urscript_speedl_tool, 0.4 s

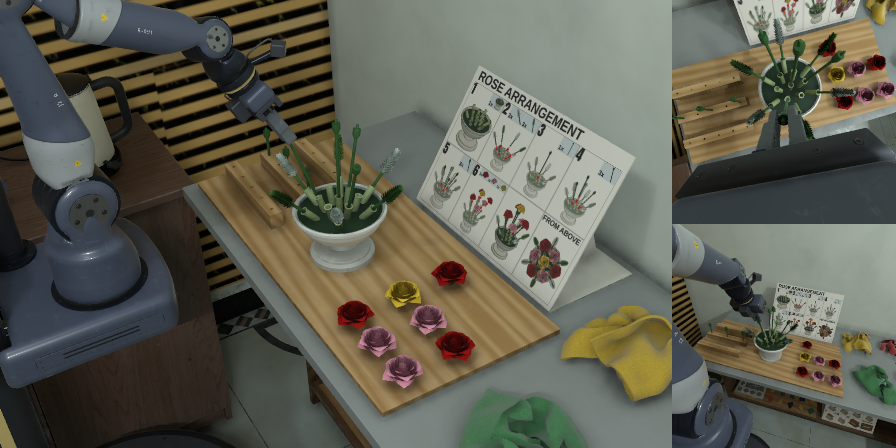R -134 745 1311, 49 87 9, 45 -17 -88, 13. Base. Camera 1841, -4 58 81, 100 6 0

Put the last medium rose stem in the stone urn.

speedl(in_tool([0.002, 0.002, 0.008, 0.01, -0.02, 0.00]), a=5)
rq_move(254)
set_base([0.000, 0.000, 0.000])
